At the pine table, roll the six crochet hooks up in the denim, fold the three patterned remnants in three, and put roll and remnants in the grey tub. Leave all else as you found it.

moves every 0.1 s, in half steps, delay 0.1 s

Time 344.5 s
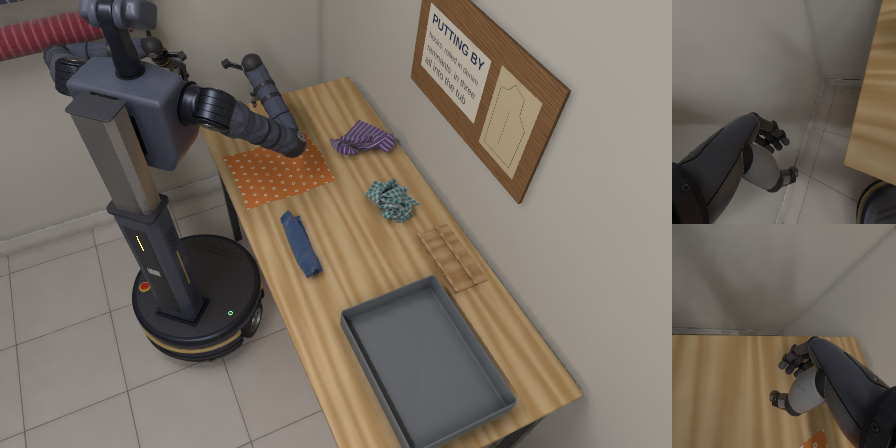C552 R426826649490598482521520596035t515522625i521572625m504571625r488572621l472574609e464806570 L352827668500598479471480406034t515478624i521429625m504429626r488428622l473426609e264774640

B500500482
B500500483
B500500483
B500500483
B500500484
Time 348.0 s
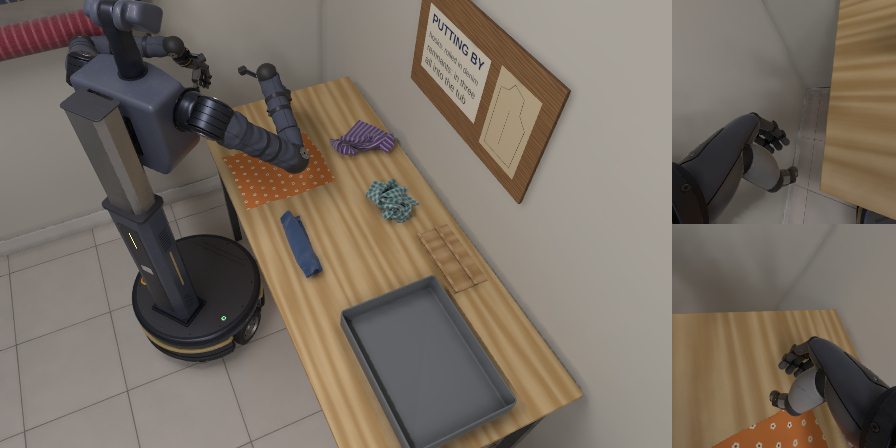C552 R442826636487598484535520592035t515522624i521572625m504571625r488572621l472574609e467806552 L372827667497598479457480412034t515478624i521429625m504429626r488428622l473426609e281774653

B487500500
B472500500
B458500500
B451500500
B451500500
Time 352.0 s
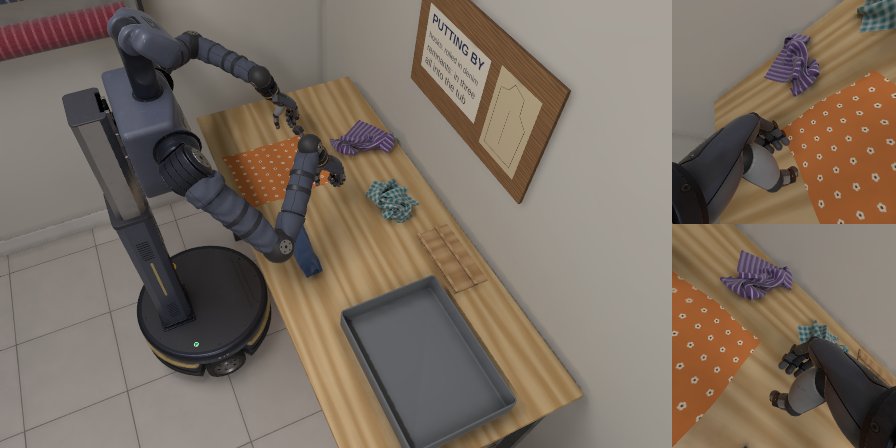C552 R491826548480598495584520551035t515522624i521572625m504571625r488572621l472574609e459806466 L454827616485598485412480456034t515478624i521429625m504429626r488428622l473426609e373774660

R499498503502494499500t500499500i500501500m500501500r500501500l500501500 L500500500499508498500t500501500i500499500m500499500r500499500l500499500
R500500506502486499500 L503500503501516497500
R501502508504478498500 L506500504500524496500
R502500510505470496500 L508500503500532496500
R501500513505468496500 L508500503500534496500
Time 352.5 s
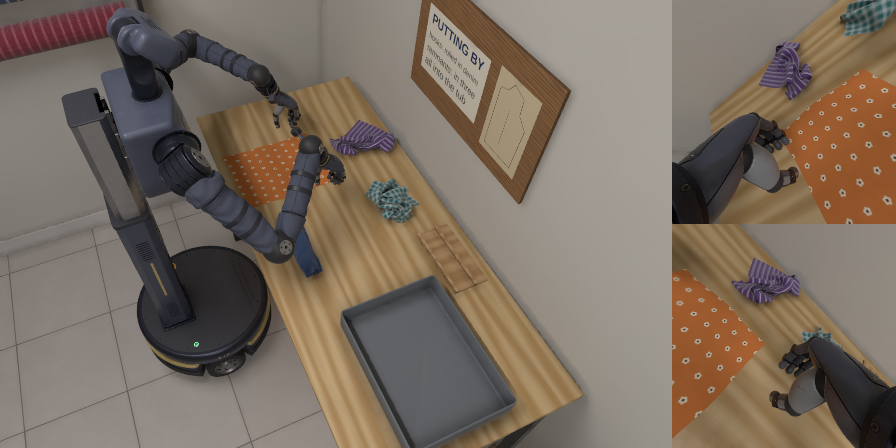C552 R491826550482598495577518562036t515521624i521573625m504572625r488573621l472575609e460805466 L455827617485598488407482469036t515479624i521428625m504428626r488427622l473426609e371774660

R502500514504468498500 L508500503500534494500
R502502514504468498500 L509502505498536494500
R502502514505468496500 L509502507498536494500
R500502515506468498500 L509500507500534494500
R502502514506468498500 L509502505500534494500
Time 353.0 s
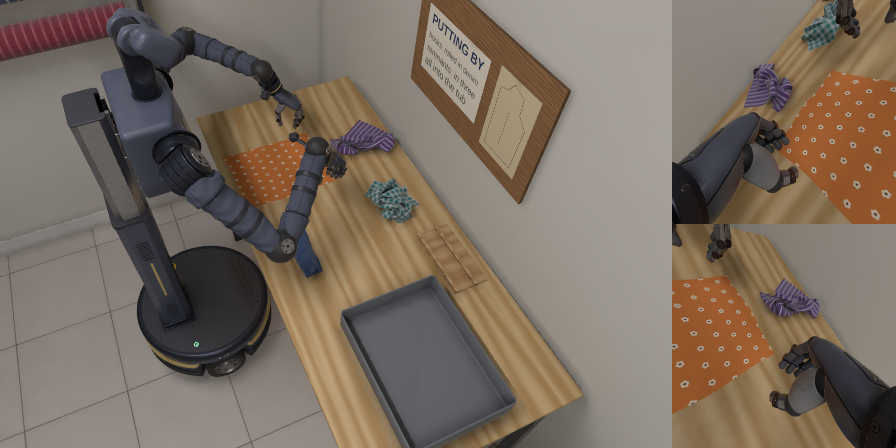C552 R491827554487599493555513583036t515521624i521573625m504572625r488573621l472575609e461803465 L457827618487599492401487502036t515479624i521428625m504428626r488427622l473426609e369772662

R502502516506470498500 L509502505500534496500
R502502516506470498500 L509502507500534496500
R501502519505468496500 L509502507500536494500
R501504519505468496500 L509504507500536494500
R501504519506468498500 L511504506500536494500
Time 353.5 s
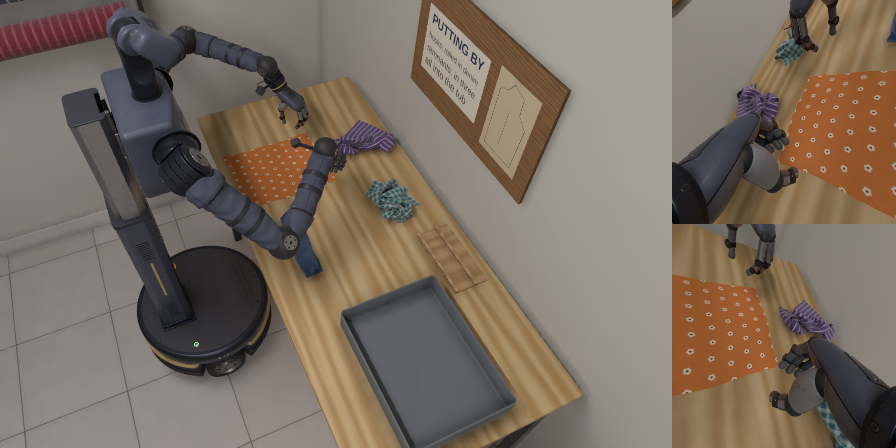C552 R492828558491599494528508596036t515521624i521573625m504572625r488573621l472575609e464801467 L460828620490599496406492534036t515479624i521428625m504428626r488427622l473426609e369771662

R501504519506468498500 L512504508500534494500e514496498
R501508519506468498500 L512508508500534496500
R503514518505468496500 L512514508500536496500
R502520521505468496500 L512518508500536494500
R503522523504470498500 L512522508500536494500
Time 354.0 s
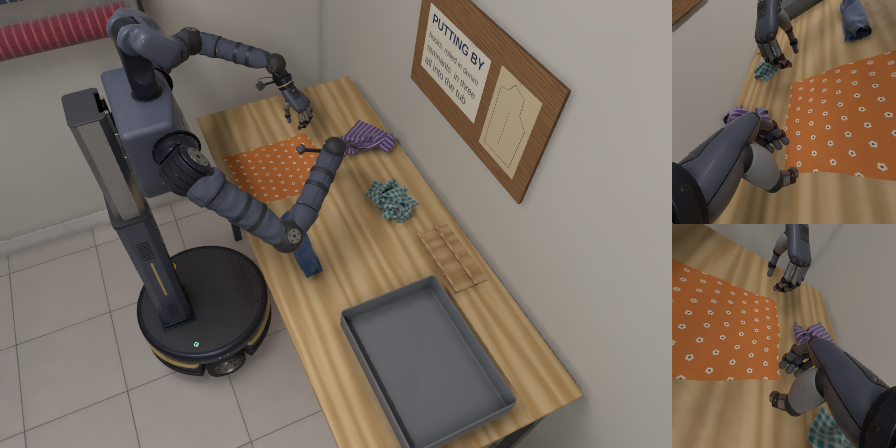C552 R493830564496600497498503600036t515521624i521573625m504572625r488573621l472575609e466800471 L463830622494600498422496563036t515479624i521428625m504428626r488427622l473426609e373771661

R503526523504470498500 L513528510500534496500
R503530523506468498500 L515532509500534496500
R503534523505468496500 L515532509500536494500
R503532523505470496500 L513532510500534494500
R501528519503474497500 L510528509500528496500
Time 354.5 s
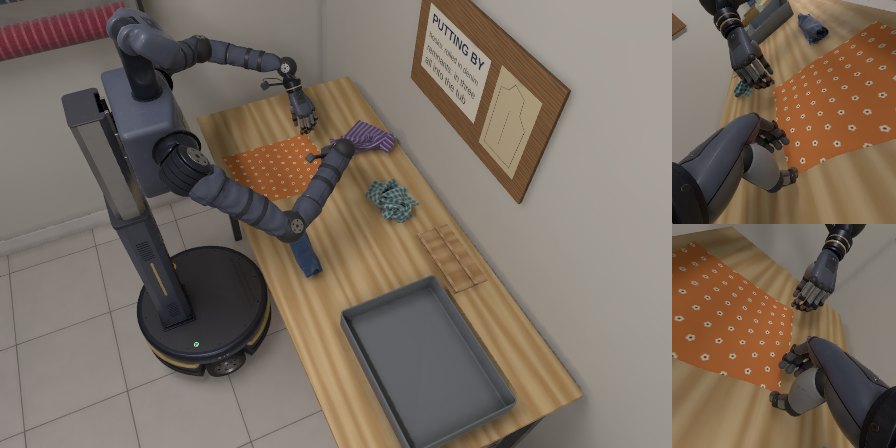C552 R494839571499600500466499594036t515521624i521573625m504572625r488573621l472575609e467800481 L468839625499600499449500586036t515479624i521428625m504428626r488427622l473426609e382778656

R502520514504482498500 L509520507501520497500
R501508508502490499500 L505510502501510497500
hold
hold
hold
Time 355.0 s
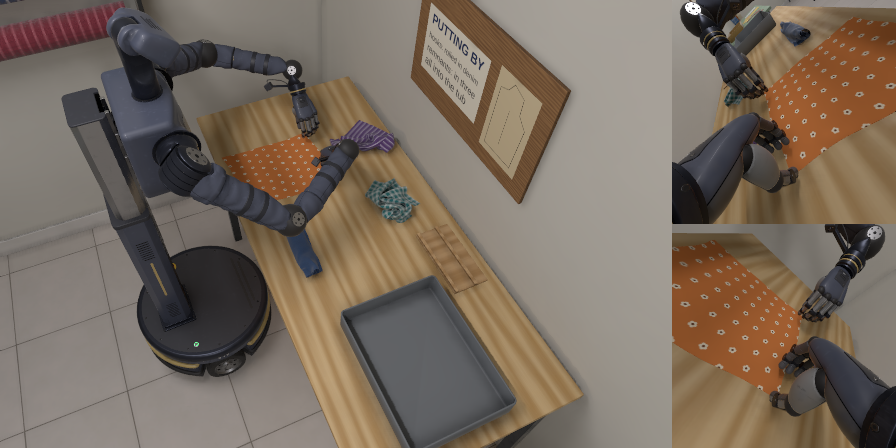C552 R494842573499600501457499590036t515521624i521573625m504572625r488573621l472575609e467799485 L469842626501600499458501591036t515479624i521428625m504428626r488427622l473426609e385779654

R500506500 L500504500
R500512500 L500510500
R500516500 L500516500
R500518500 L500518500
R500516500 L500516500
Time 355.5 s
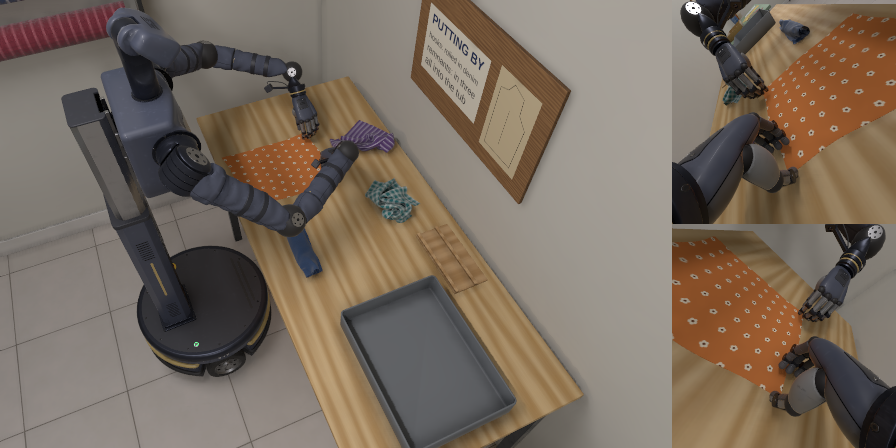C552 R494844573499600501457499590036t515521624i521573625m504572625r488573621l472575609e467800485 L469844626501600499458501591036t515479624i521428625m504428626r488427622l473426609e385780654

R500512500 L500512500
R500510500 L500510500
R500508500 L500508500
R499504498 L500504500
R499504498 L500504500
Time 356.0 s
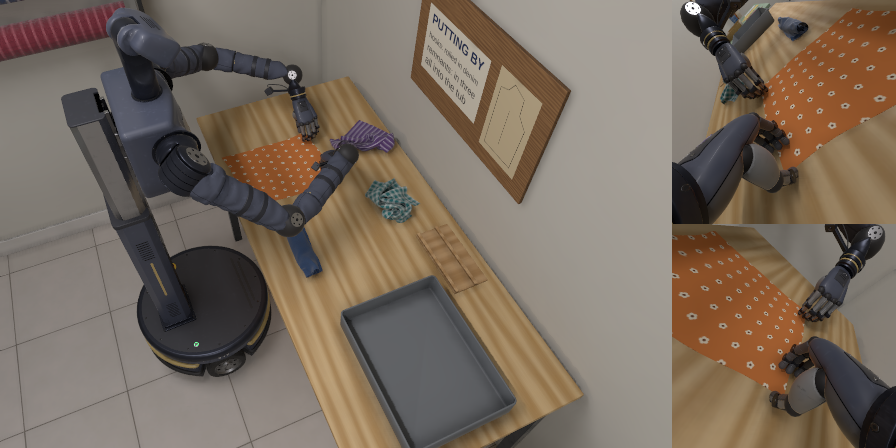C552 R494847573500600501457499590037t515521624i521573625m504572625r488573621l472575609e466801486 L469847626501600499458501591036t515479624i521428625m504428625r488427622l473426609e385782653

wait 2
R498504501t500505500i500496500m500495500r500496500l500494500 L499504498t500495500i500504500m500505500r500505500l500505500
R497504503 L501504497
R498504505t500506500i500496500m500495500r500496500l500494500 L502504495t500495500i500505500m500505500r500505500l500505500
R499506507t500506500i500496500m500495500r500496500l500495500 L502504495t500495500i500505500m500505500r500505500l500505500
R497506508t500506500i500496500m500495500r500496500l500495500 L504504494i500504500m500505500r500505500l500505500
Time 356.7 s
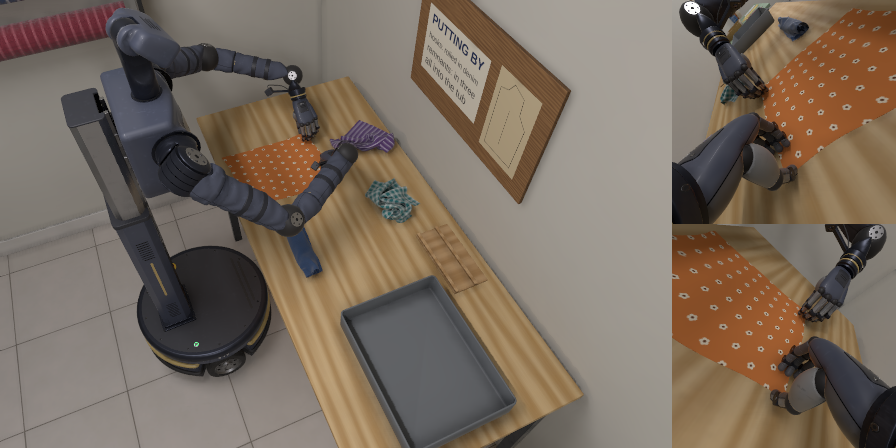C552 R494847574500600501458499591029t515524625i521568625m504567625r488568621l472568609e466801486 L469847625501600500458501591027t515475624i521433625m504433625r488433622l473431609e385782653

R496506506t500507500i500496500m500495500r500496500l500495500 L504504494t500495500i500505500m500505500r500505500l500505500
R496506506t500508499i500495500m500495500r500496500l500495500 L504504494t500495500i500505500m500505500r500505500l500504500
R496506506t501508499i500496500m500495500r500496500l500495500 L504504494t500494500i500505500m500505500r500505500l500504500e507494501
R497506508t501508499i500495500m500495500r500496500l501495500 L504504494t500494500i500505500m500505500r500505500l500504500e507494501
R497506508i500495500m500495500r500496500l501495500 L502504495t500493500i500505500m500505500r500505500l500504500e504500498
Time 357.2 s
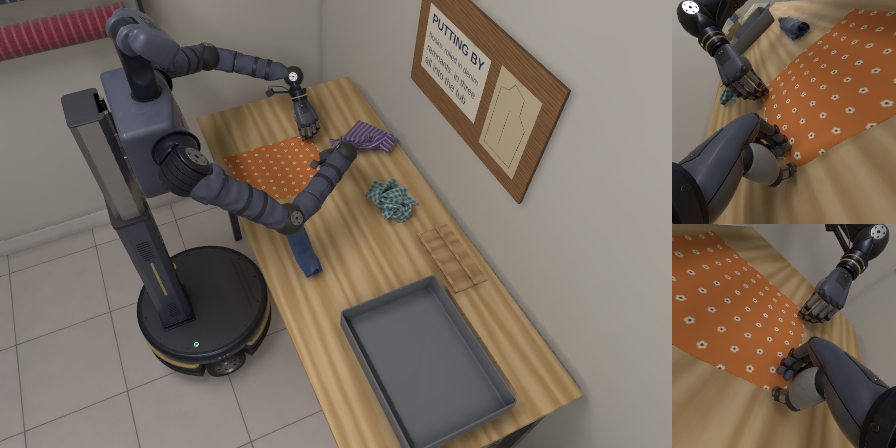C552 R493847575500600501458499591015t515530625i521561625m504559625r488562621l472560609e466801487 L470847624501600500457500590015t515470625i521440625m504441626r488441622l473439609e386781652

R497504508t500506500i500495500m500495500r500496500l500495500 L503504492t500492499i500505500m500506500r500505500l500505500
R496504506t500506500i500495500m500495500r500496500l500496500 L503506492t500492499i500505500m500506500r500505500l500505500
R498506505t500506500i500495500m500495500r500495500l500495500 L503506492t500492499i500505500m500506500r500505500l500505500
R498506505t500508499i500495500m500494500r500495500l500495500 Li500505500m500506500r500505500l500505500
Rt500508499i500494499r500495500l500496500 L501504497t500494500i500505499r500505500l500505500
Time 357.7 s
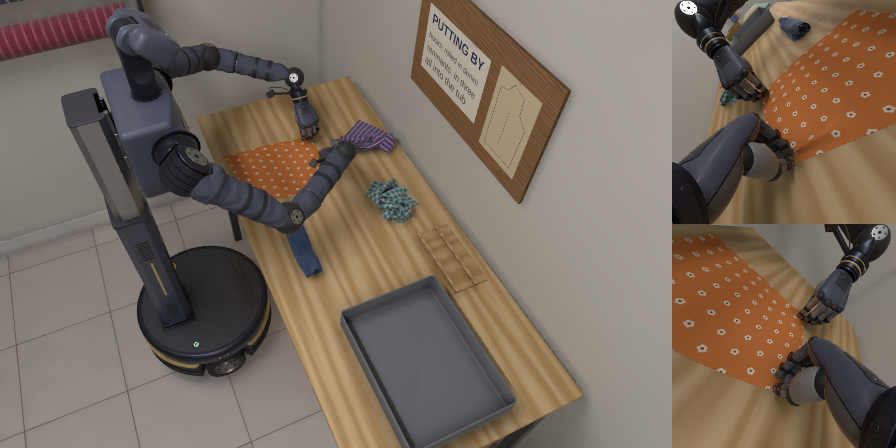C552 R492847577500600501458499591002t515535625i521554626m504551626r488555621l472552609e466801488 L471847622501600500458501591000t515463625i521448626m504450626r488449622l472446609e387781652

Rt500509499i500494499m500496499r500495500 Lt500493500i500505499l500504500
Rt500509499r500495500 Lt500494499i500502499
Rt500509499i500497499r500496500 L500506500t502482493i499509496m501505497
Rt501511496i500496498m500496498 Lt504469485i498515493m501508495
Rt502524490i499489496m501492496 Lt505462480i498517491m501510494
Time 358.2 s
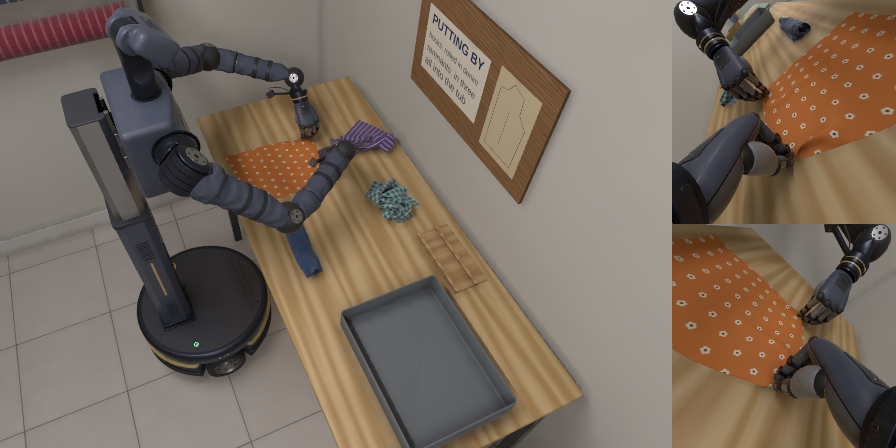C552 R492847577500600502457498590000t515539626i521549625m504549626r488548622l472549609e466801489 L471847622501600500458501591000t513459625i521454624m504454625r488453622l472451609e387781652

Rt504538482i497481491m501489494
Rt504540480i497480490m501488493 Lt507467482
hold
hold
hold
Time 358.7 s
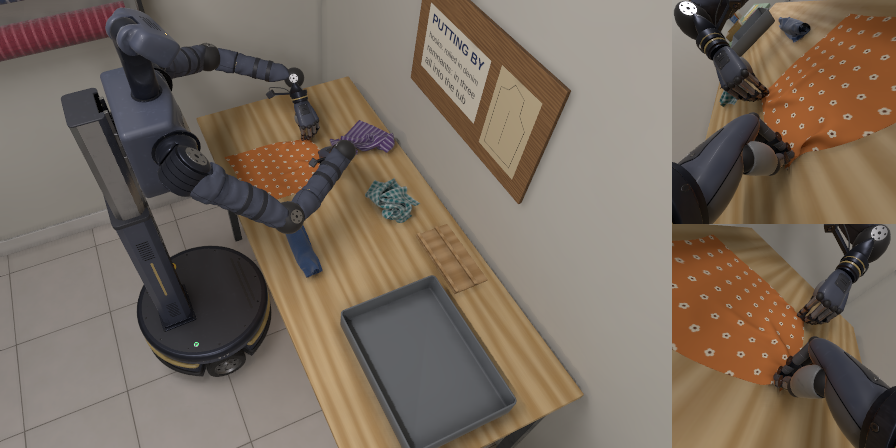C552 R492847577500600502457498590000t515544625i522549625m505550626r488547622l472549609e466801489 L471847622501600500458501591000t512453623i521453624m503453625r488453622l472451609e387781652

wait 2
R499504498 L500502500
R499502498 L500500500
R499498498 L500496500
R499494498 L499492498
R499488498 L497488499
R497484499501500497500 L497484497502500499500
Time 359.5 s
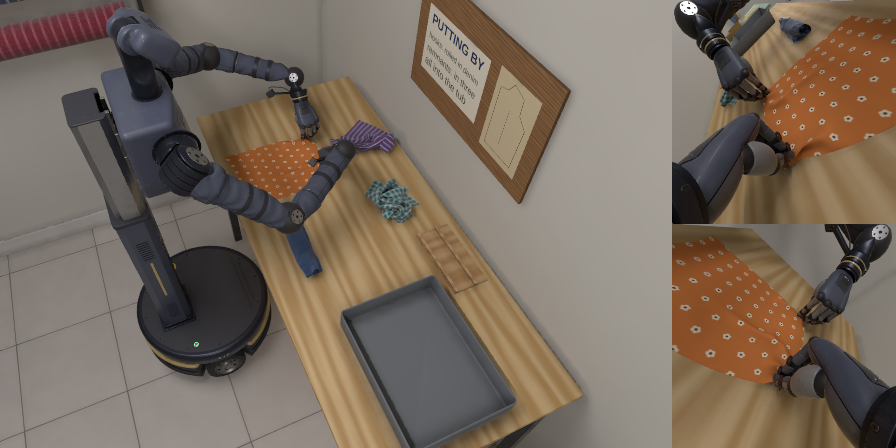C552 R492846577499600501458499591000t515544625i522550625m505550626r488547622l472549609e466801488 L471846621501600500458501591000t512453623i521453625m503453625r488453622l472451609e387781652

R495482498502500495500 L496482495503500497500
R492482497504500494500 L494482496504500494500
R492480497504500494500 L492480497503500492500
R491478495502500495500 L491478495501500493500
R492482497502500495500 L492480497502500495500
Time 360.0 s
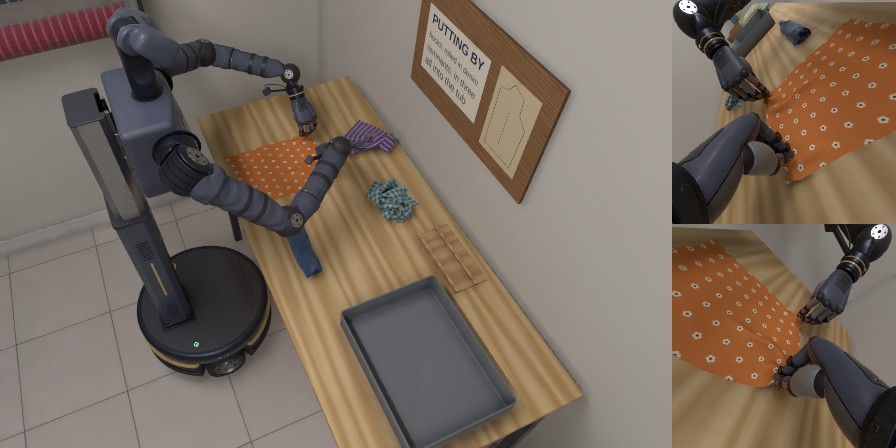C552 R491841576504600504457498590000t515544625i522550625m505550626r488547622l472549609e466801485 L469841620505600502458500591000t512453623i521453625m503453625r488453622l472451609e384779655

R495486498 L495486498
L497492499501500497500t503504501i500497501m501497500r500496500l500496500
R499498498
Lt503500500i499500499m501499499
Lt503484494i499509496m501503498
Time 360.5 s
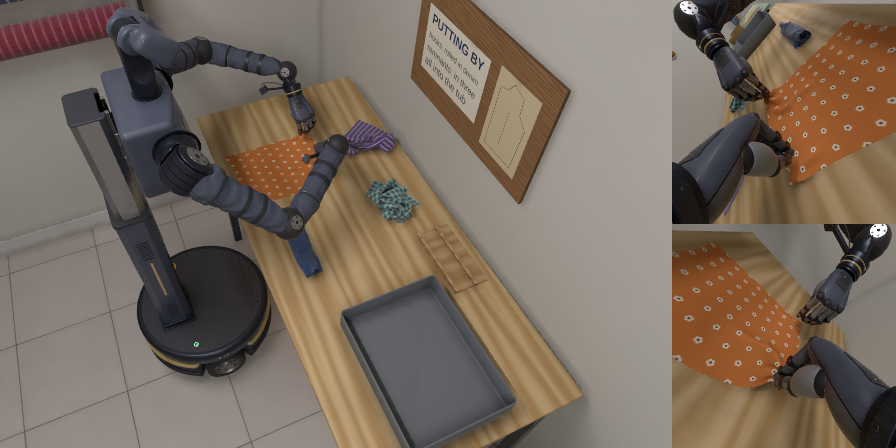C552 R490838576506600505457498590000t515544625i522550625m505550626r488547622l472549609e466801483 L468838620508600503457500590000t513457624i521449626m504450625r488450622l472448609e381778656

R500500500
Lt502492497i499505498m500502499
Lt501500500i499501500m499500500
Lt501501500
R500500500501500497500 Lt501500499
Lt501500499i500502499
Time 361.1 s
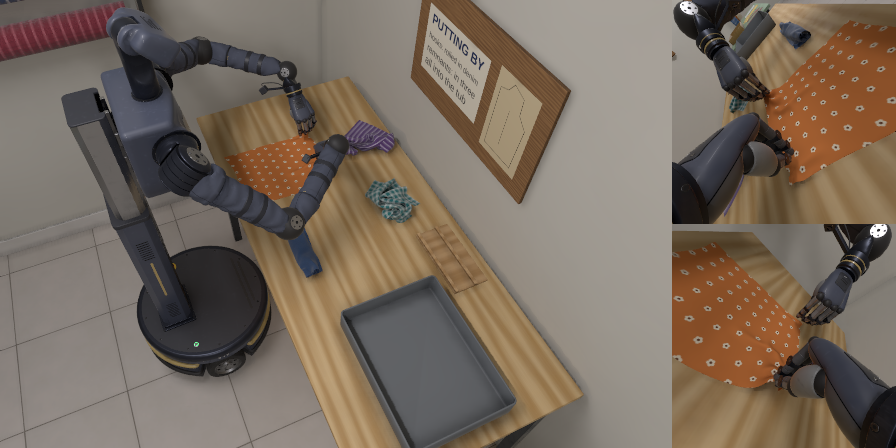C552 R490838576506600505457499590000t515544625i522550625m505550626r488547622l472549609e466801483 L468838620508600503457500591000t513456624i522448626m503449625r488449622l472447609e381778656

R500500500500500500500 Lt501499499
Lt501498499
L501502502499500503500t501502500i501497500m500497500r499497500l500497501
L504502505t501515502i501486502m500488501r499488501l498487502
L509504507500500504500t501527501i502476501m500477501r500477501l499478501
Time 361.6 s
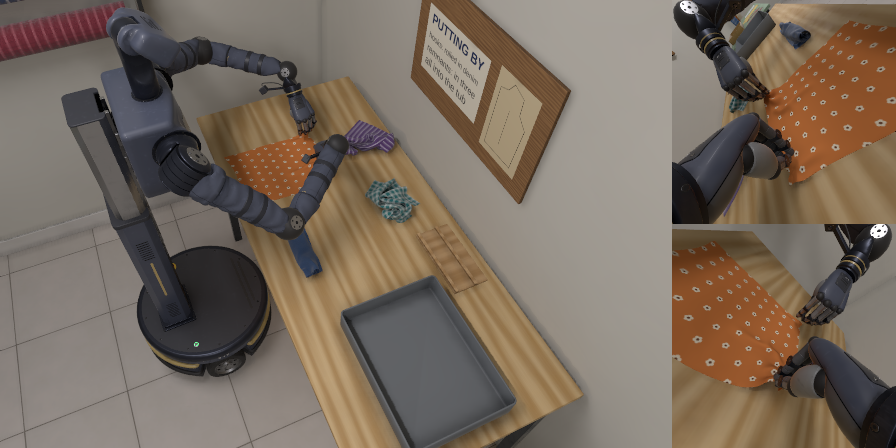C552 R490838576507600505457499590000t515544625i522550625m505550626r488547622l472549609e466801483 L468839620507600503458500591000t513457623i522449625m503449625r488448622l472446609e381778656

L513506505500500506500t500527500i500479500m501476500r500475500l500480500
L512506502i499484499m501483500r501484499l501488499
L506506504499500503500t500507500i498492499m500492499l502492498
L502508506499500503500l501495499
L502508504m500499500
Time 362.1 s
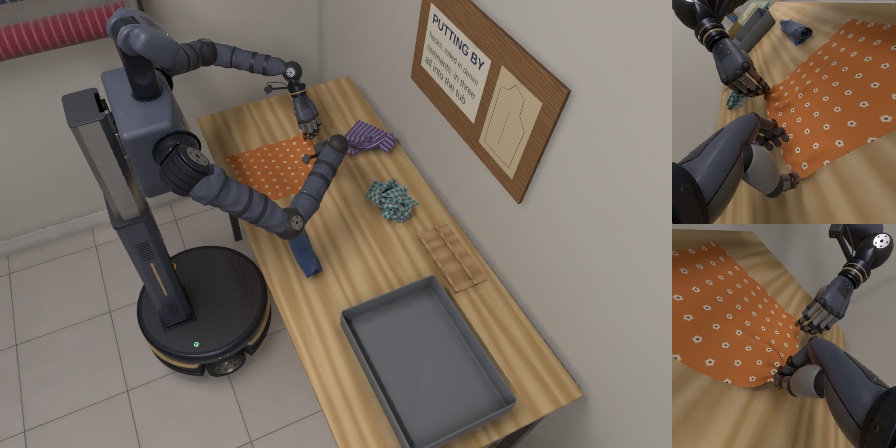C552 R490838576507600505457499590000t515544625i522550625m505550626r488547622l472549609e466801483 L471840622503600503458499591051t514487624i522421626m504421626r488421622l472422610e385778654

L502508504499500503500t501499500
L502506504i500501500m501500500
L502506504499500503500
L501506502
L501506502499500503500
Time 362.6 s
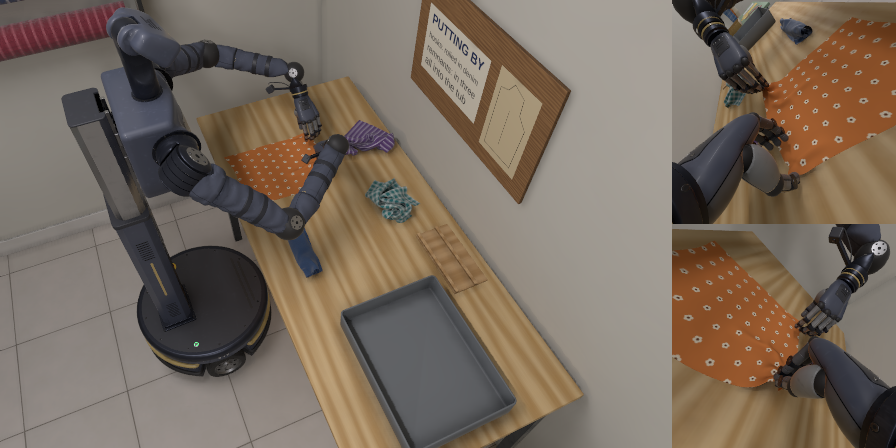C552 R490838576507600505457499590000t515544625i522550625m505550626r488547622l472549609e466801483 L471842623501600502458499591051t515486624i521421626m504420625r488421622l472418609e387779653

L502506504
L501506502
L500506500
L498508501
L498508501
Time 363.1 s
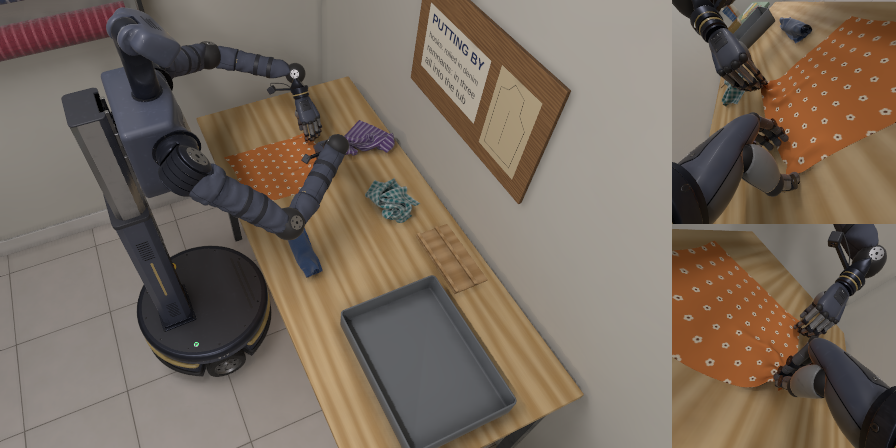C552 R490838576507600505457499590000t515544625i522550625m505550626r488547622l472549609e466801483 L471844623500600501458499591051t515486624i521421626m504420625r488421622l472418609e388780653

L500508500
L502508499
L500508500
L500508500
L500508500
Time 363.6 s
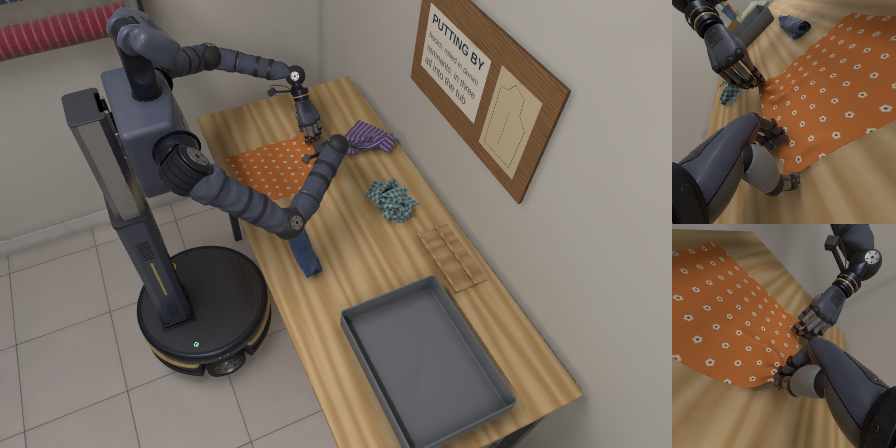C552 R490838576507600505457499590000t515544625i522550625m505550626r488547622l472549609e466801483 L471846623500600501458499591051t515486624i521421626m504420625r488421622l472418609e388781652

L500508500
hold
L498506501m499500500
Li499499500
R500500500
Lt500499500i499501500r500501500
L500506500t500496500i500502500m500501500r500506500l500506500
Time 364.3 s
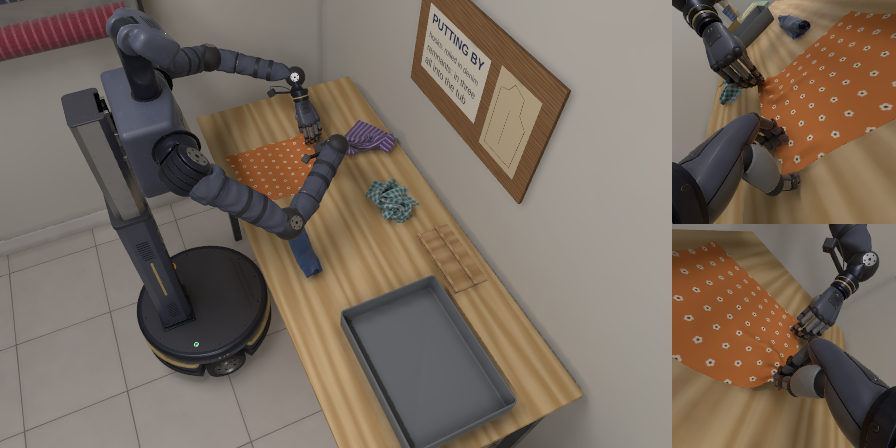C552 R490838576507600505457499590000t515544625i522550625m505550626r488547622l472549609e466801483 L471847623500600501458500591050t515486624i521421625m504421625r488421622l472418609e388782652

L502506499t501491500i500505500m500502500
L502506499t501483498i500509499m500505500l500505500
L502506499t502479496i500512498m500507499r500503500l500503500
Lt501484496i500511498m500507499r500504500l500504500
L499504498t500495499i500506500m500505500r500506500l500506500
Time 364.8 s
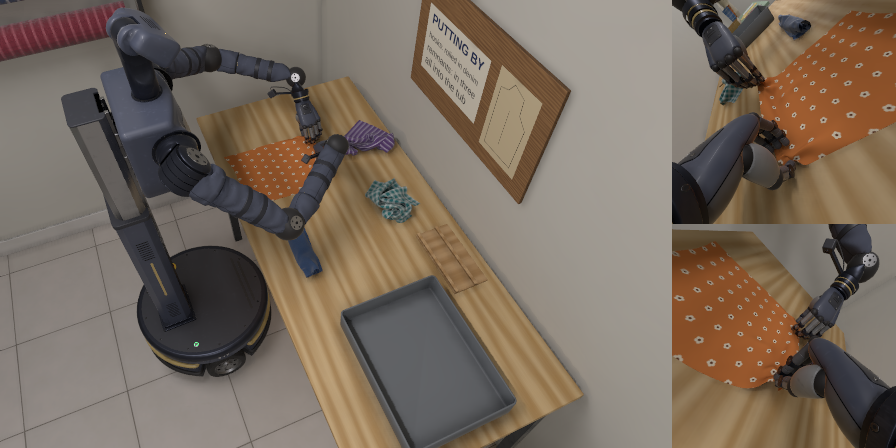C552 R490838576507600505457498590000t515544625i522550625m505550626r488547622l472549609e466801483 L472847623500600501458500591022t516466622i521431624m504428624r488427622l472426609e388782651

L499504498t499502501i500502500m500502500r500504500l500504500
L499504498t499508503i500498501m500500501r500501500l501500500
L499504498t499513503i500494501m500498501r500496500l500496500
L500504496i500495501m500499501r500497500l500497500
Li500495501
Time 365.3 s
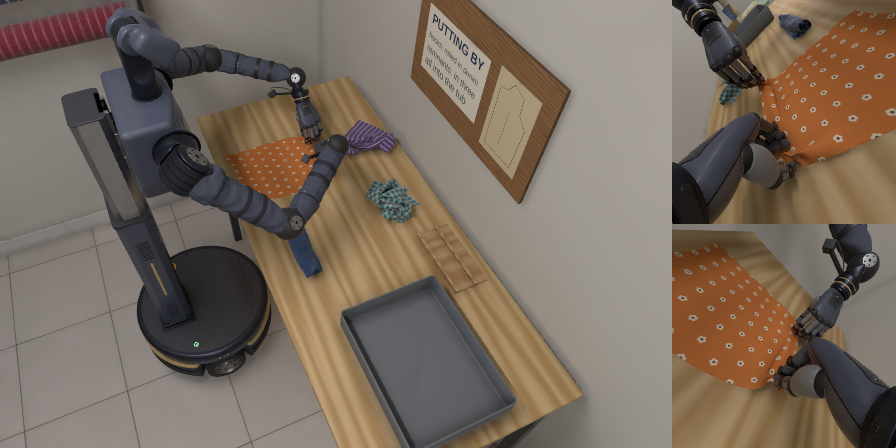C552 R490838576507600505457499590000t515544625i522550625m505550626r488547622l472549609e466801483 L472847622500600501458499591026t515473624i521433624m504430624r488430622l472427609e388782651

L500504496t500501500r500502500
L500506496t500497500i500498501r500505500l500505500
L500506496t501491499i500501500m500501500
Lt501487497i500504499m500502499
L499506498t501488497i500505499m500503499r500502500l500503500
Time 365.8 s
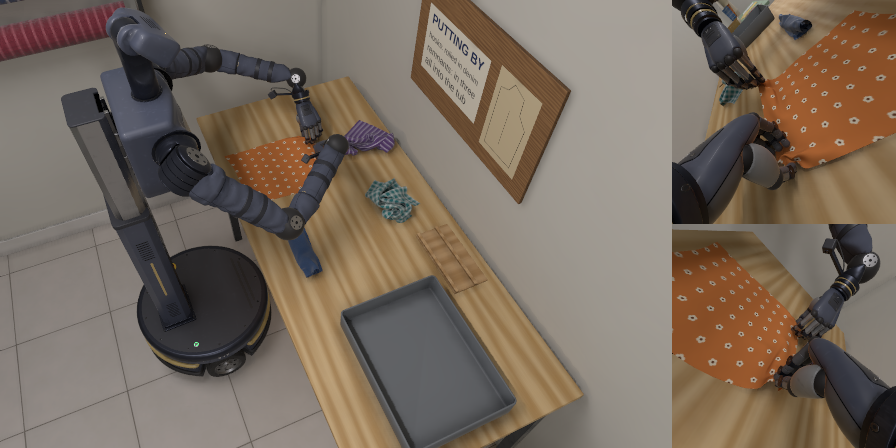C552 R490838576507600505457499590000t515544625i522550625m505550626r488547622l472549609e466801483 L472847621500600501458499591023t516470624i521433624m504431625r488433622l472431609e389782651

Lt500495499i500503500m500502500r500502500
L498504501t499502501i500500501m500500501
Lt499506502i500498501r500502500l500502500
Lm500500501r500502500
Ll500502500
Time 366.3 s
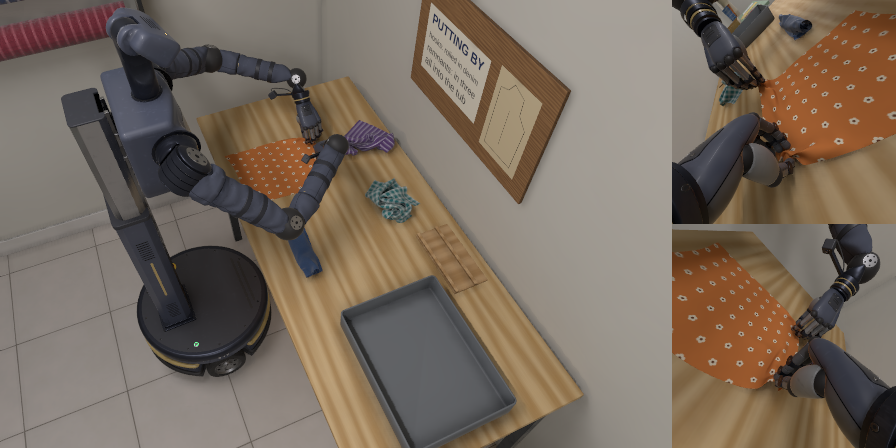C552 R490838576507600505457499590000t515544625i522550625m505550626r488547622l472549609e466801483 L473847621500600501458499591017t515467623i521436624m504433624r488436622l472434610e389782651

Lt500502501r500501500
hold
L500506500t500502501r500499500l500499500
L499506498i500500501m500502501r500498500l501498500
L500506496t500495499m500501500r500501500l501500500
Lt501485496i500505499m500503499l500502500
L500506496t502476491i500509497m500505498r500503500
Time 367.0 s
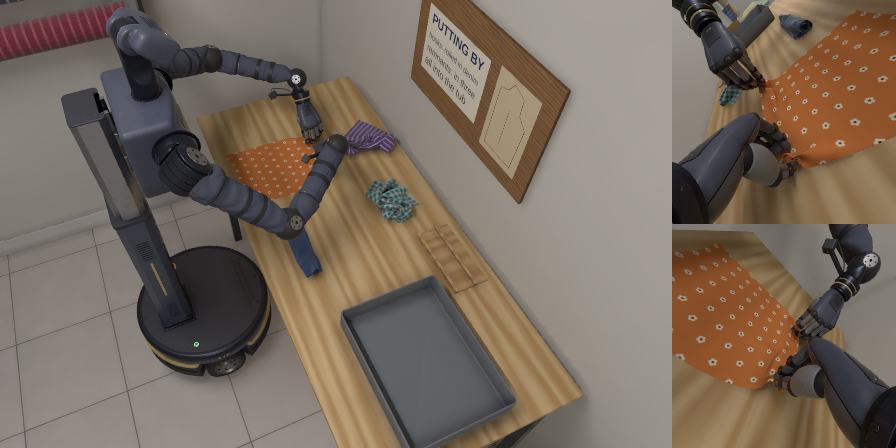C552 R490838576507600505457499590000t515544625i522550625m505550626r488547622l472549609e466801483 L473847620500600501458499591015t515467624i521438625m504436625r488437622l473435610e389782650

Lt503474489i500512496m500507498l500502500
L501504497t503480490i500512496m500506498r500502500l500502500
L500504496t503480490m501506498
L500504496t503479489i499514495m501506498r500502500l500502500
L500504496m500507498
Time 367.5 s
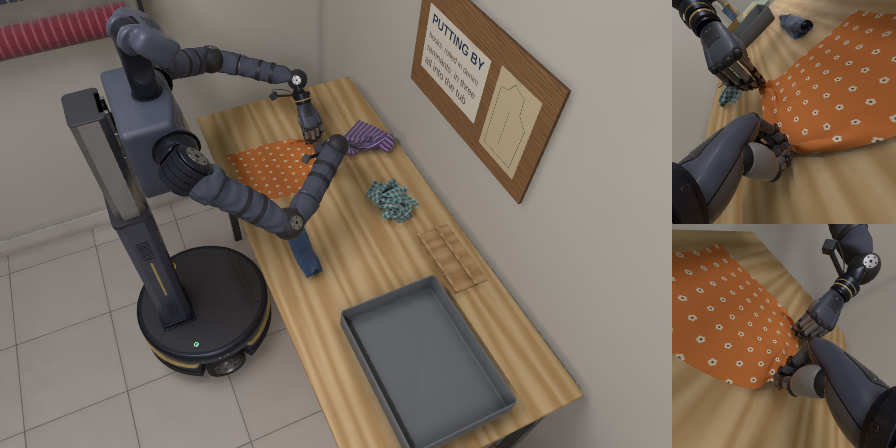C552 R490838576507600505457499590000t515544625i522550625m505550626r488547622l472549609e466801483 L473847620500600501458499591000t516454620i521440624m504439624r488440622l472438609e390782650

L500504496t503479489i499515495r500502500l500502500
L502504495
Lt503478488i499516494m501507497e505494502
Lt503477488r500501500l500501500
Li499516494m501507497
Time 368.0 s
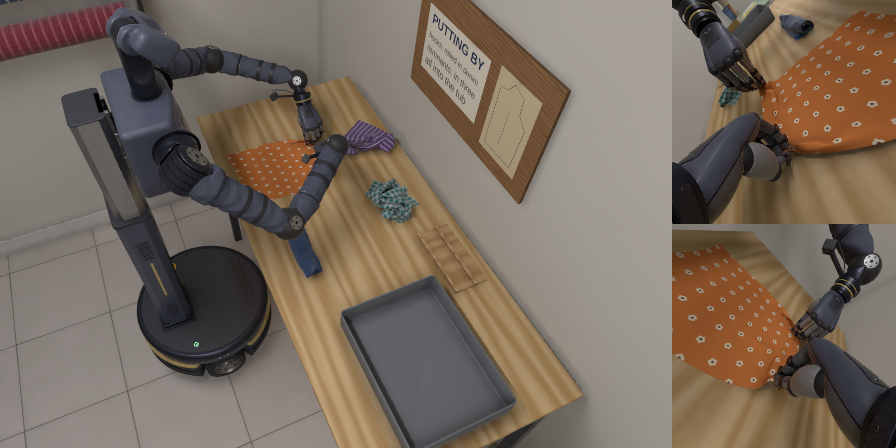C552 R490838576507600505457499590000t515544625i522550625m505550626r488547622l472549609e466801483 L474847619500600501458499591000t516454621i521440624m504440624r488443622l472440609e391782650

hold
Li499517494m500508497r500501500l500501500
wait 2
L498504501t503476487i500518493r500501500l500501500
L498502501m501508497
L497498499
L497492499
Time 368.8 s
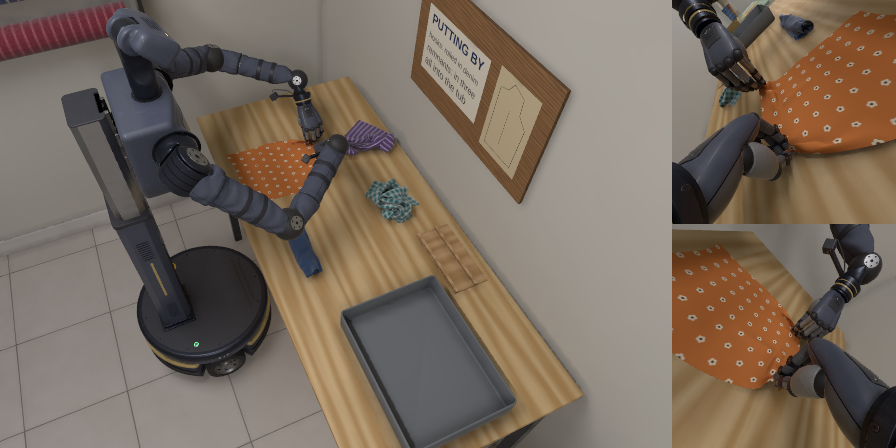C552 R490838576507600505457499590000t515544625i522550625m505550626r488547622l472549609e466801483 L474847619500600501458499591000t517454621i521440625m504441625r488445622l472443609e391781651

L497486499
L497484499501500497500m500509496
L495482498500500496500
L491480499501500493500
L487478501503500492500
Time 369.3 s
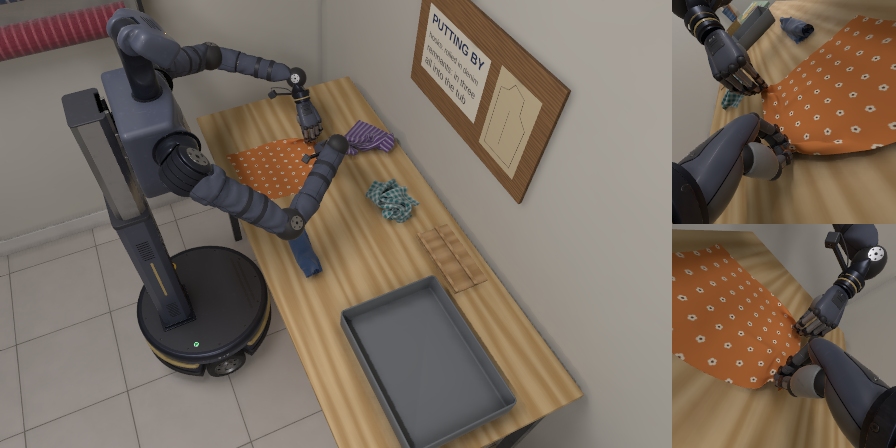C552 R490838576507600505457499590000t515544625i522550625m505550626r488547622l472549609e466801483 L473844618502600501458499591000t517454621i522440625m504441625r488445622l472443609e389780652

L487478501502500495500
L489482500500500496500
L491486499500500496500
hold
hold
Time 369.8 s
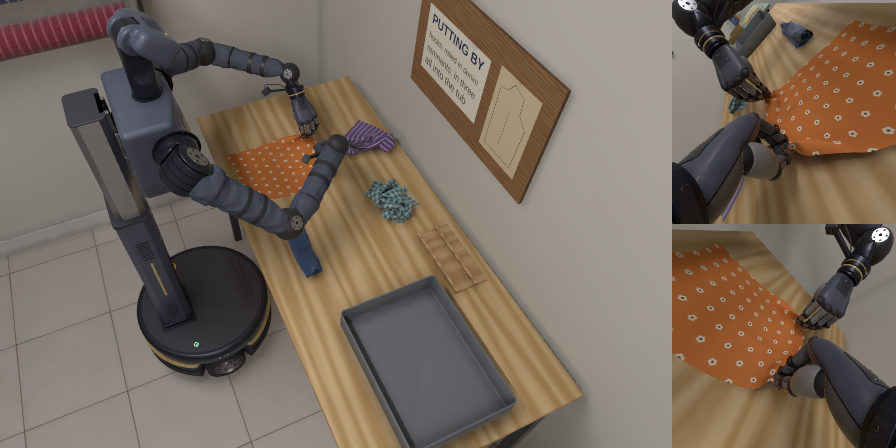C552 R490838576507600505457499590000t515544625i522550625m505550626r488547622l472549609e466801483 L470839618507600503458500591000t517454621i522440625m504441625r488445622l472443609e383778655

hold
hold
R499500498 L499498498
R497492493502500495500 L497492497503500497500
R496484484503500492500 L491486493505500491500
R490478476505500487500 L482478488507500486500
